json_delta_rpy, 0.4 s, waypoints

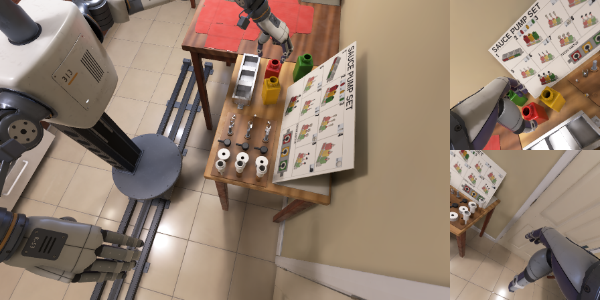R 431 -395 1194, 0 1 -100, 100 0 0, 96, tips 15 -12 123, 21 106 124, 4 106 125, -13 107 122, -28 104 102. L 653 275 1031, 0 0 -100, -100 8 0, 63, tips 15 -8 125, 24 -87 126, 6 -87 125, -10 -41 66, -21 -39 59. Base. Camera 656 -356 1626, -12 38 -92, 97 23 -3

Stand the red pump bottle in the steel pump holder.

{"right": {"position": {"x": -0.4, "y": -1.3, "z": 0.0}, "rotation": {"roll": -0.4, "pitch": 0.2, "yaw": -0.1}, "thumb": {"thumb_x": -0.1, "thumb_y": 0.1, "thumb_z": 0.0}}, "left": {"position": {"x": 18.0, "y": 32.1, "z": -38.2}, "rotation": {"roll": 0.1, "pitch": -0.1, "yaw": -1.7}, "grip": 0.68, "thumb": {"thumb_x": 0.0, "thumb_y": 2.5, "thumb_z": 0.1}, "index": {"index_x": 0.0, "index_y": -0.2, "index_z": 0.2}, "middle": {"middle_x": 0.0, "middle_y": -0.3, "middle_z": 0.0}, "ring": {"ring_x": 0.0, "ring_y": 0.9, "ring_z": 0.1}, "little": {"little_x": 0.0, "little_y": 0.0, "little_z": 1.0}}}
